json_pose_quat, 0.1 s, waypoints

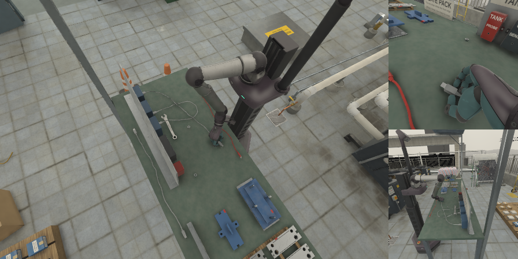R 324 185 -3, -13 42 -90, 93 36 3, 10, tips 18 29 106, 18 65 108, 7 43 74, -10 40 66, -21 39 60. Base. Camera 763 498 1227, -25 -36 -90, -87 49 5
{"arm": {"position": [0.324, 0.185, -0.003], "rotation": [0.178, -0.549, -0.805, -0.141], "gripper": 0.010, "thumb": [0.018, 0.029, 0.106], "index": [0.018, 0.065, 0.108], "middle": [0.007, 0.043, 0.074], "ring": [-0.010, 0.040, 0.066], "little": [-0.021, 0.039, 0.060]}, "base": [0.000, 0.000, 0.000]}

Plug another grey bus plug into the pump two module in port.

{"arm": {"position": [0.325, 0.185, -0.004], "rotation": [0.174, -0.553, -0.803, -0.139], "gripper": 0.003, "thumb": [0.018, 0.034, 0.106], "index": [0.019, 0.060, 0.108], "little": [-0.021, 0.039, 0.059]}}
